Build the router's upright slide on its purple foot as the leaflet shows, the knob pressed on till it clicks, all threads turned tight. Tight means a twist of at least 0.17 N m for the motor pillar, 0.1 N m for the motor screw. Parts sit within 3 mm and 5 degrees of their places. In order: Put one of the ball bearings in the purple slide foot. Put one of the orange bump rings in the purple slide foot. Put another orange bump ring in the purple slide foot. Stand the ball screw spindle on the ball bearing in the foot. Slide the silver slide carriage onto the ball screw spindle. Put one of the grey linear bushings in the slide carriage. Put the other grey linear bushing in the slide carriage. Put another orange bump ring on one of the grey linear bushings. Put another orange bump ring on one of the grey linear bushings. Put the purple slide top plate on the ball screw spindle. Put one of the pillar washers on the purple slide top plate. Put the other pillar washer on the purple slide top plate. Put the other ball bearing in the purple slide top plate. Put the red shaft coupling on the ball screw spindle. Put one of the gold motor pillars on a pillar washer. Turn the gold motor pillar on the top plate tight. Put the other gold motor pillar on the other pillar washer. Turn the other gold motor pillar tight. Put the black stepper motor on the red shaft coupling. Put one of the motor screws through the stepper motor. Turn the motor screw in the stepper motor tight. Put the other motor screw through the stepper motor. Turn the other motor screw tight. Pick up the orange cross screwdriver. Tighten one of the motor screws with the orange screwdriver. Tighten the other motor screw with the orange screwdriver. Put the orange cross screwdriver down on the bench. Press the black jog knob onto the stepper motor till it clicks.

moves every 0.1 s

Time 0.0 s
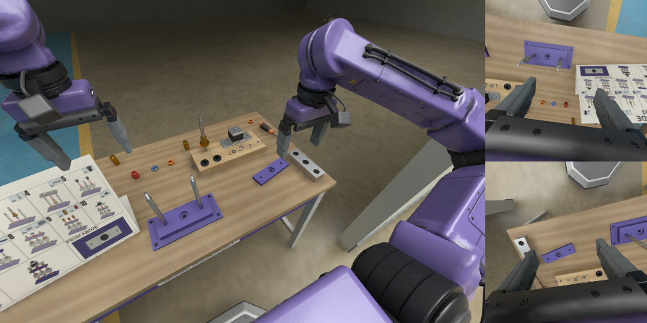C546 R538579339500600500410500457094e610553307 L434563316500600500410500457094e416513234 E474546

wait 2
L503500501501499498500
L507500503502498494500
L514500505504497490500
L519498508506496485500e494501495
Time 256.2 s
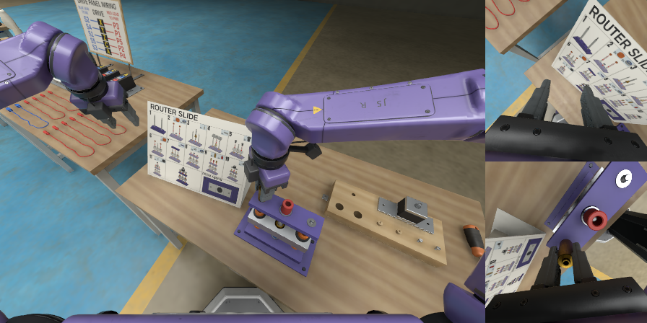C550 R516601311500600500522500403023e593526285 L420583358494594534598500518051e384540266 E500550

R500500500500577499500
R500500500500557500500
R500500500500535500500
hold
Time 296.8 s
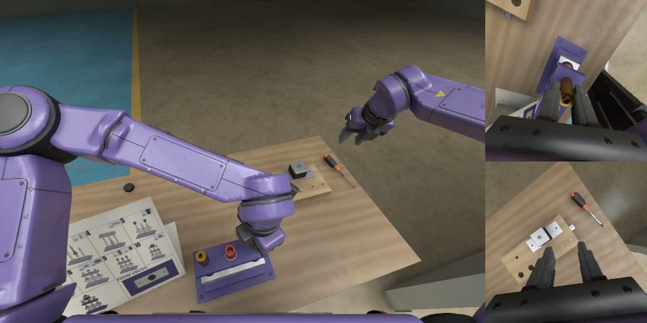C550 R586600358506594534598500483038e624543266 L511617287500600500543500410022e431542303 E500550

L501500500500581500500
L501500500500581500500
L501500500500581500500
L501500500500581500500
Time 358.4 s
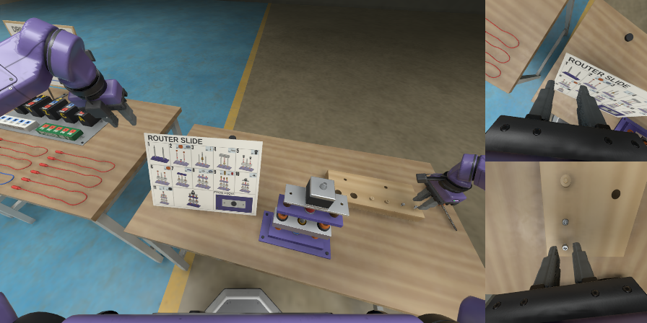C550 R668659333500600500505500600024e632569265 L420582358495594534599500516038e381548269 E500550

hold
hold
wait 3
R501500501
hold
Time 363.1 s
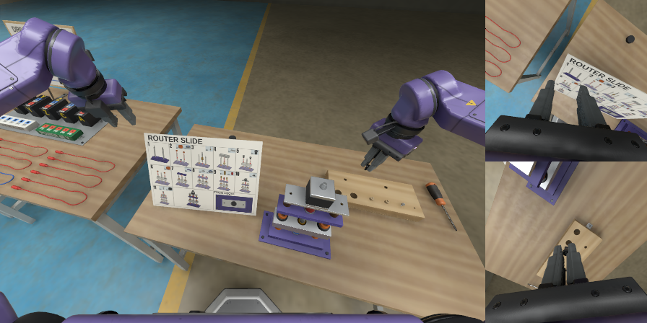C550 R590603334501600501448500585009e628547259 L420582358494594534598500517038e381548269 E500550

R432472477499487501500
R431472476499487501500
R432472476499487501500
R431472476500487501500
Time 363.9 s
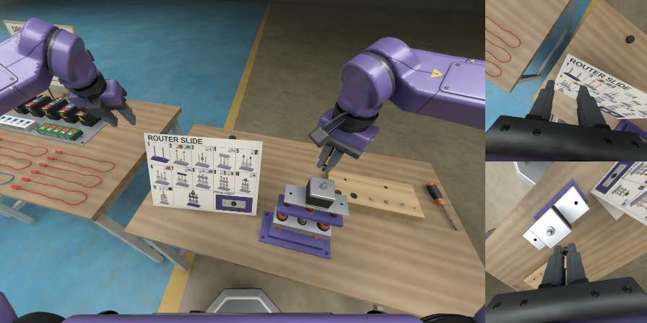C550 R550586320501600500427500569009e615531267 L420582358494594534598500517038e381548269 E500550

R451512483499486501500
R465527488499488501500
R478536492499490501500
R488537496500492501500
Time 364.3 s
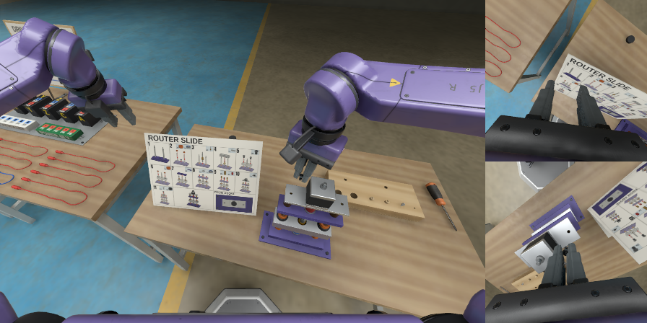C550 R537591316501600500419501559009e609529273 L420582358494594534598500517038e381548269 E500550

R494532498500494501500
R497521499
R499511499
hold
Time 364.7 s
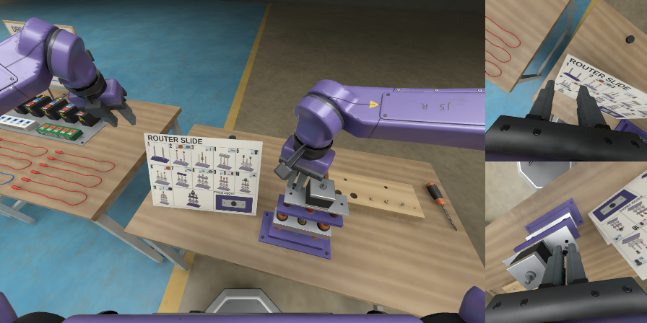C550 R536599315500600500416500555009e609531276 L420582358494594534598500517038e381548269 E500550

hold
hold
hold
R500506500
R499512500
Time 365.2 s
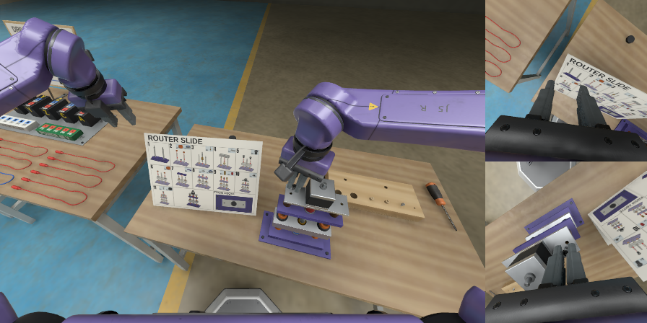C550 R536600315500600500416500555009e609531276 L420582358494594534598500517038e381548269 E500550

R499516500
R499515501
R500513501
R500512500
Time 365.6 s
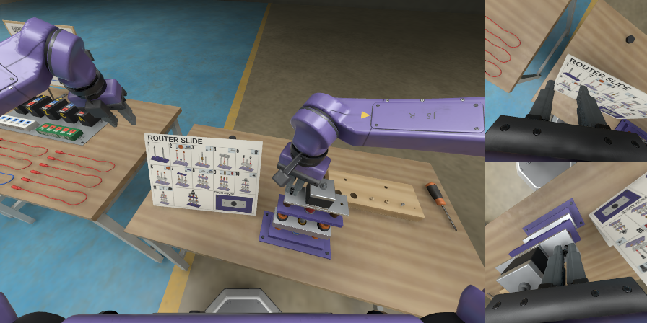C550 R535604315500600500416500554009e609533278 L420582358494594534598500517038e381548269 E500550

R500511500
R500510500
R500509500
R500508499
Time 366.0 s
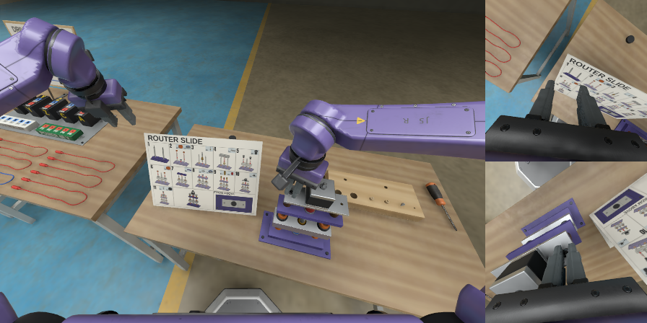C550 R535608316500600500416500554009e608534279 L420582358494594534598500517038e381548269 E500550

hold
hold
hold
hold
R500503499500522500500
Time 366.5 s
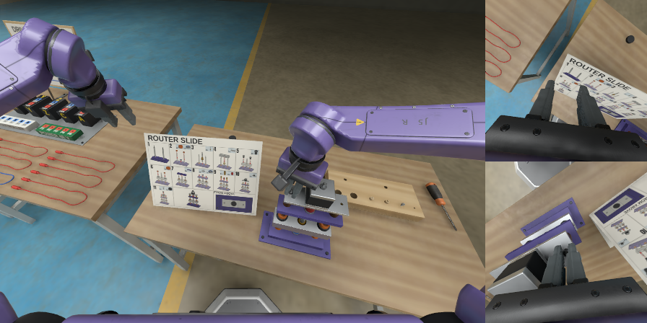C550 R535608316500600500416500555009e609534279 L420582358494594534598500517038e381548269 E500550

R500502499500544500500
R500502499500564500500
R500502499500573500500
R499502499500577500500
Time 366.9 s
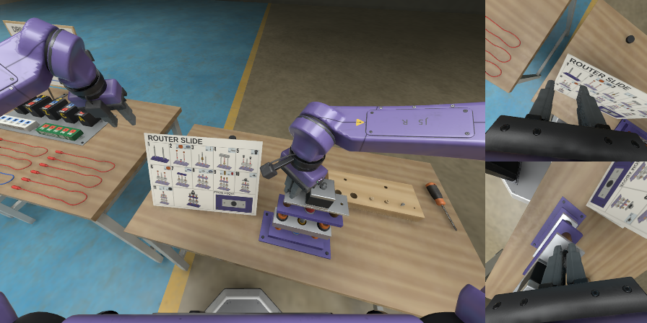C550 R535608316500600501453500588009e608533279 L420582358494594534598500517038e381548269 E500550

R499502499500578500500
R499502499500578501500
R499502499500578501500
R499502499500578501500
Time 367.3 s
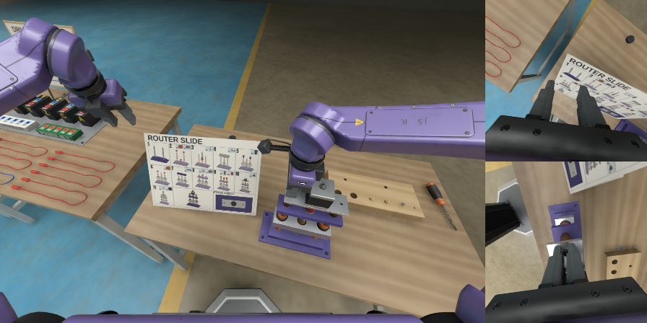C550 R535608316500600501530499595009e608533279 L420582358494594534598500517038e380548269 E500550

R499501499500579501500
R499501499499579500500
R500501499499579500500
R500501499499578500500
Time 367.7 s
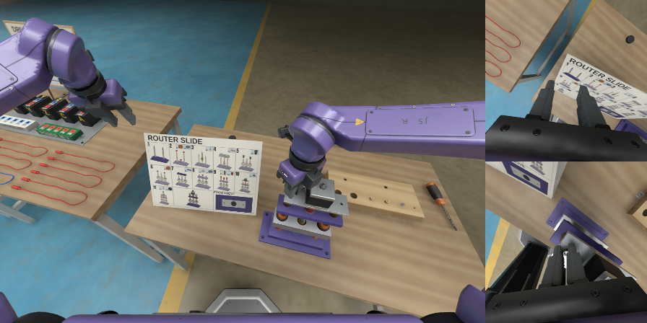C550 R535608316500600500590500544009e608532279 L420582358494594534598500517038e381548269 E500550

R500501499500578500500
R500501499500578500500
R500500499500578500500e496494497
R500500499500579500500
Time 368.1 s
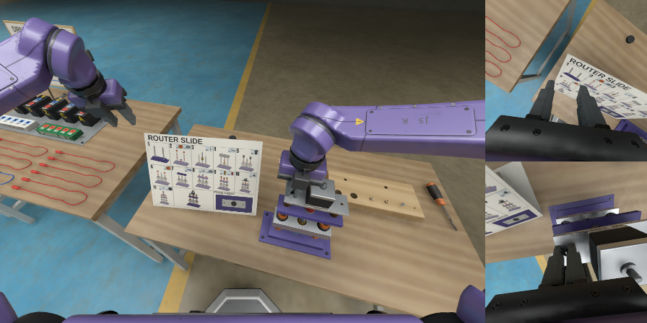C550 R535608316500600500594500466009e607532278 L420582358494594534598500517038e381548269 E500550

R500500499500579500500
R500500499500578500500
R500500499500578500500
R500500499500578500500
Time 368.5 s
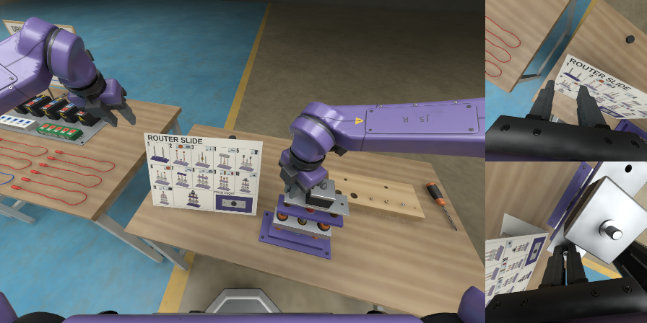C550 R535608316500600500541500409009e606530277 L420582358494594534598500517038e381548269 E500550

R500500499500578500500
R500500499500578500500
R500499499500574500500
R500499499500555500500
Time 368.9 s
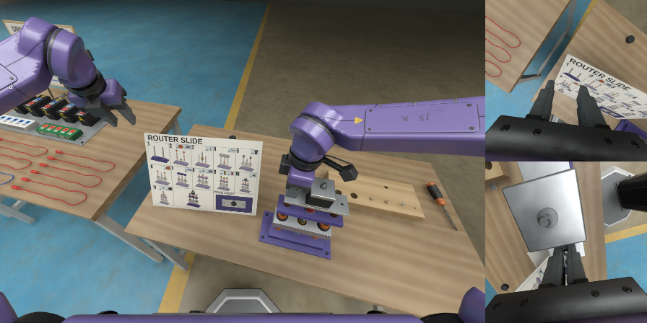C550 R535608316500600500463501407009e605528276 L420582358494594534598500517038e381548269 E500550

R500499499500534501500
hold
hold
hold
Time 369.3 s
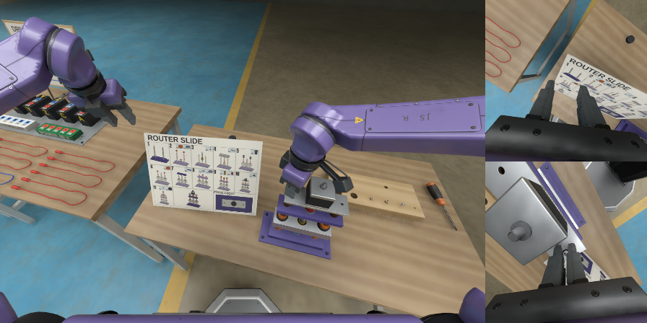C550 R535608316500600500437500422009e605528276 L420582358494594534598500517038e381548269 E500550

hold
R500499499500500500510
R500499499500499500507
hold
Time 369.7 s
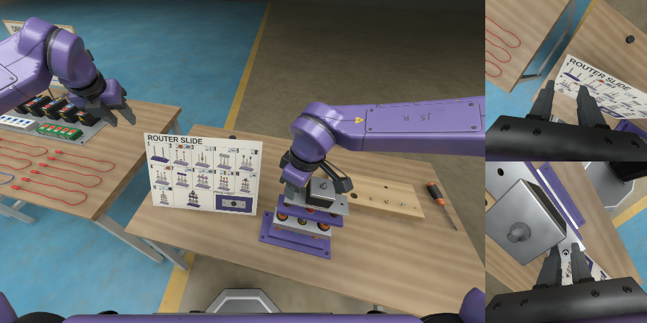C550 R535608315500600500437500422016e605528276 L420582358494594534598500517038e381548269 E500550

R500500500
R500500501500496500500
R500500500500478500500
R500500500500456500500
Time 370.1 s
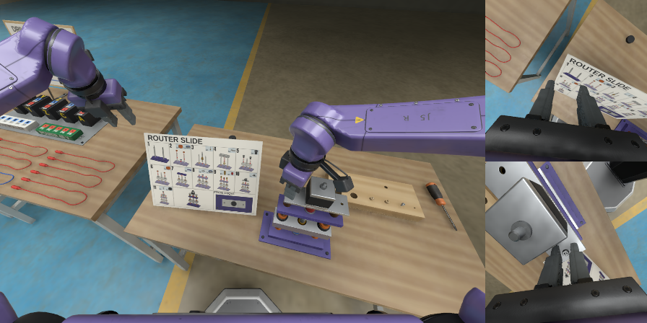C550 R535608316500600500441500419016e605528276 L420582358494594534598500517038e381548269 E500550

R500500500500438500500
R500500500500428499500
R500500500500424499500
R500500500500423500500
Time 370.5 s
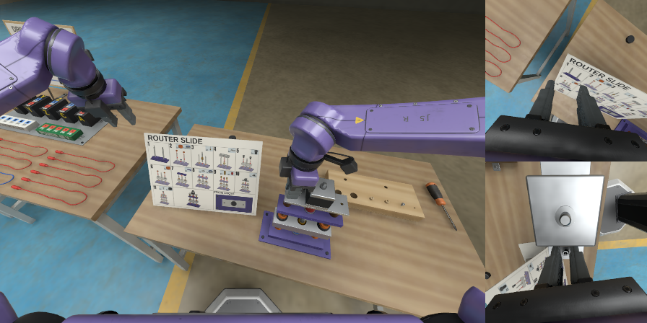C550 R535608316500600500504500400016e606529277 L420582358494594534598500517038e381548269 E500550

R500500500500423500500
R500500500500423500500
R500500500500422500500e501501501
R500499500500422500500
